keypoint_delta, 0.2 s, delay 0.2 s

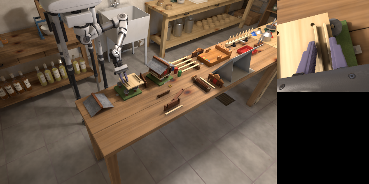R -102 940 1108, 38 71 -59, -84 -1 -54, 24. Base. Camera 1873, 0 69 72, 100 0 0

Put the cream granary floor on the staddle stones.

R471505482492499492512500505 B500500500
